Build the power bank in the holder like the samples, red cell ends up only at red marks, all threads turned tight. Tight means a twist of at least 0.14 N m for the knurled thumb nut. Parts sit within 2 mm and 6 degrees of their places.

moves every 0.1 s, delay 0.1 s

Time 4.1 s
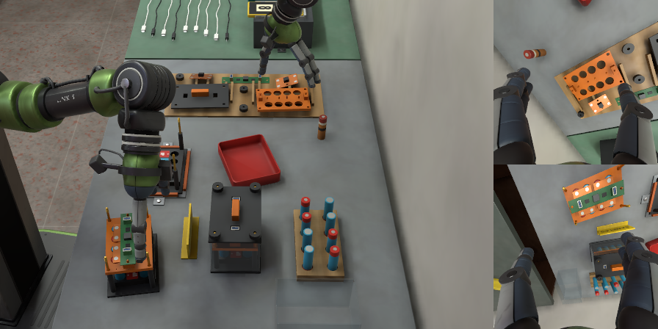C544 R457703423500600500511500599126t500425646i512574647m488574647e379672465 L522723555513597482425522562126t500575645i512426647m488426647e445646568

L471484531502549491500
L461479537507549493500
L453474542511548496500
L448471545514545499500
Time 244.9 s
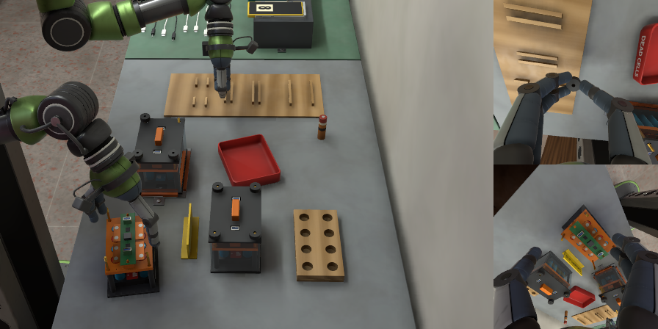C544 R445711426500600500414500552106t500438645i512561646m488561647e346674441 L484733554500600502503502400010t500513644i512486646m488486646e400681546

L459467434500511500500
L460468437500511500500
L464471443500510500500
L468474450500509500500
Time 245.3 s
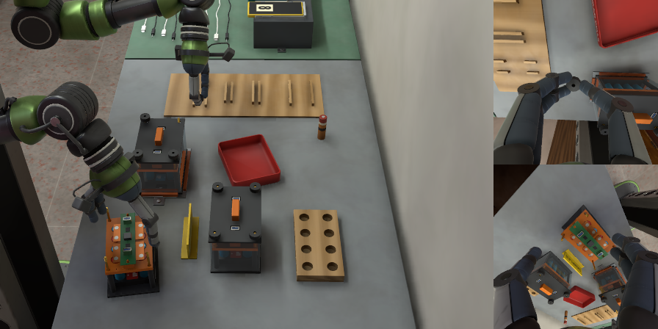C544 R445711426500600500414500552106t500438645i512561646m488561647e346674441 L469722531501600503489503401010t500513644i512486646m488486646e387680546

L474479459499507501500
L480484467499505501500
L487490479
L493495489499502500500
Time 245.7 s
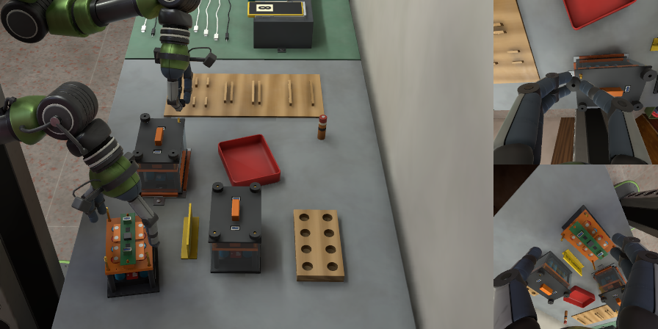C544 R445710426500600500414500552106t500438645i512561646m488561647e346674441 L461715518501600503482503402010t500513644i512486646m488486646e382679551

L497498496
hold
hold
hold
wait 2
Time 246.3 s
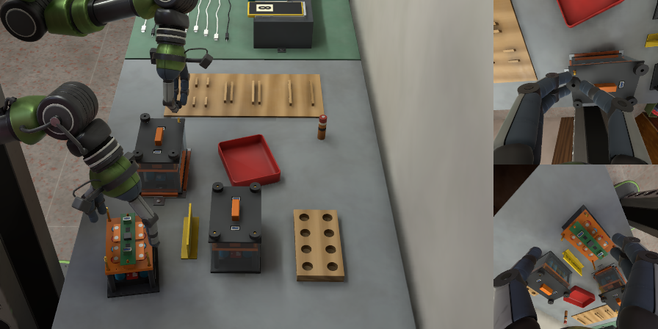C544 R445711426500600500414500552106t500438645i512561646m488561647e346674441 L460714516501600502481503402010t500513644i512486646m488486646e382679552

hold
L501500500
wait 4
L500506500
L500513500
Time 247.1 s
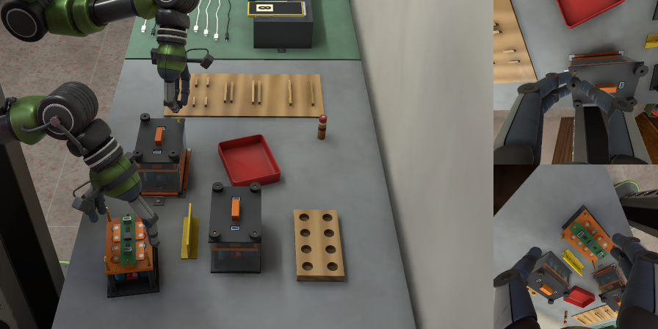C544 R445711426500600500414500552106t500438646i512561646m488561647e346674441 L460715516501600502481503402010t500513644i512486646m488486646e382679552

L500517500t500489496i500513495m500512495
L500516500
L500513500
L499510500
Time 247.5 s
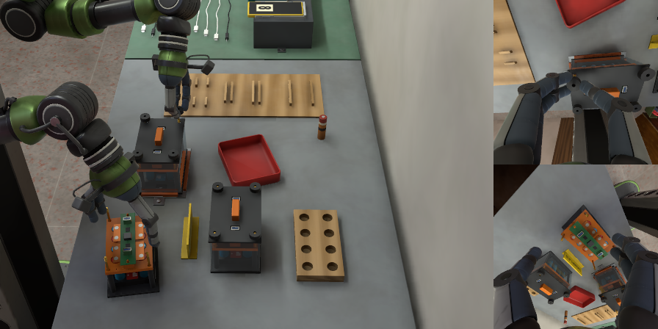C544 R445710426500600500414500552106t500438645i512561646m488561647e346674441 L461719516501600502481503402010t500514645i512486646m488486646e381679552

L499508501
hold
L499503500
L499502500
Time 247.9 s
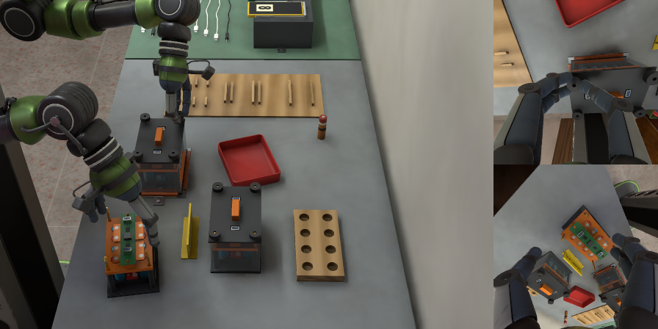C544 R445710426500600500414500552106t500438645i512561646m488561647e346674441 L461722516501600502481503402010t500514645i512487646m488487646e381679552

hold
hold
hold
hold
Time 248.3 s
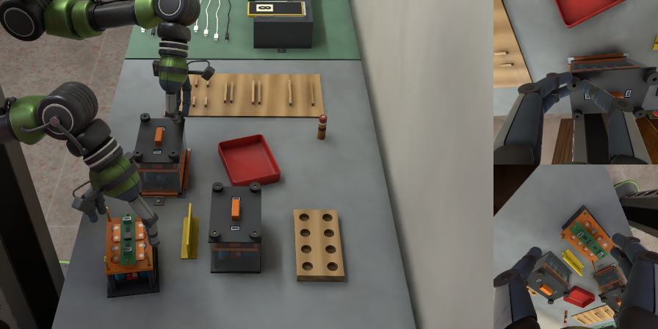C544 R445711426500600500414500552106t500438645i512561646m488561647e346674441 L461722516501600502481503402010t500514645i512487646m488487645e381679552

Lm500510496
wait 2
L499495501
L499487501
L500480500
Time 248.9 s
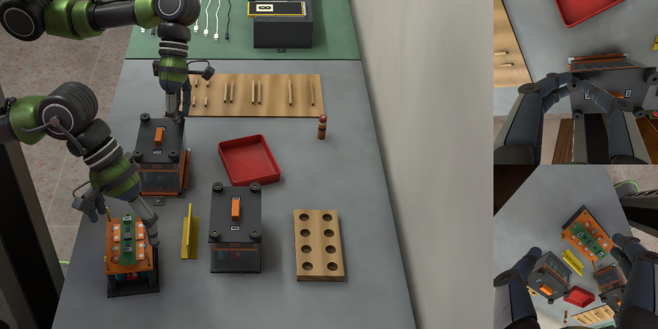C544 R445711426500600500414500552106t500438645i512561646m488561647e346674441 L461722516501600503481503402010t500514645i512487646m488487645e381679552

L500476500
L499481500
hold
hold
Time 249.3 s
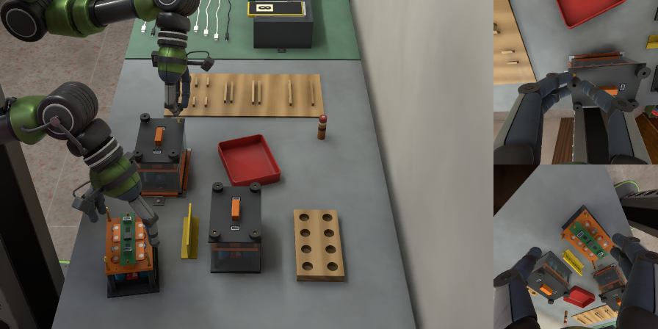C544 R445710426500600500414500552106t500438645i512561646m488561647e346674441 L461715516501600502481503402010t500514645i512487646m488487645e382679552

L500498500
hold
hold
hold
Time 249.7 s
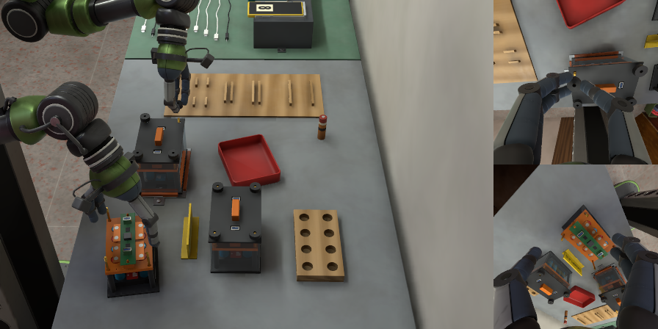C544 R445710426500600500414500552106t500438645i512561646m488561647e346674441 L460714516501600502481503402010t500514645i512487646m488487645e382679552

L498507501500500496500
L497514501499500493500
L497518501499500493500
L498517501
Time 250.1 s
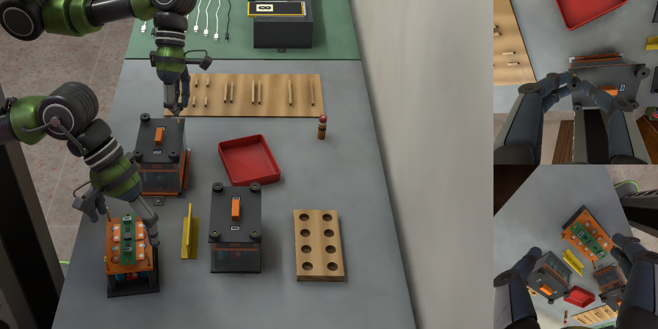C544 R445711426500600500414500552106t500438646i512561646m488561647e346674441 L461716516504600502481503402010t500514645i512487646m488487645e380679552

L499514501
L499510500
L500508500
L500505500
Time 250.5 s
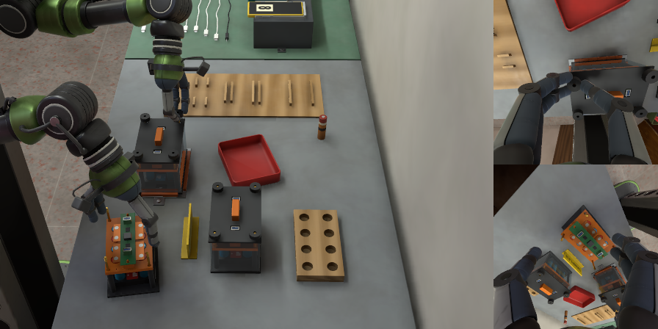C544 R445710426500600500414500552106t500438645i512561646m488561647e346674441 L460721517508600502481503402010t500514645i512487646m488487645e377678553

L500503500
Li500512495m500509497
hold
Lt500490496i500511496m500507498
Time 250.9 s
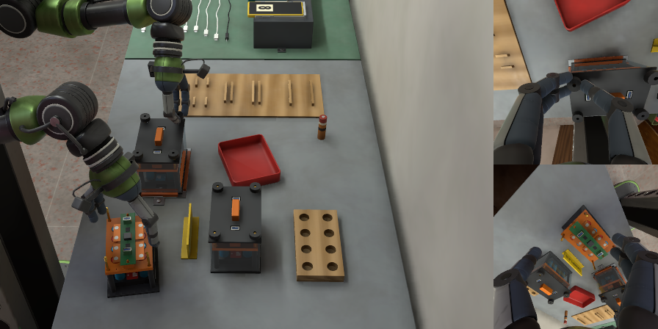C544 R445710426500600500414500552106t500438645i512561646m488561647e346674441 L460722517508600502481503402010t500514645i512487646m488487646e376677553

Lm500508497
hold
Li500511495
hold
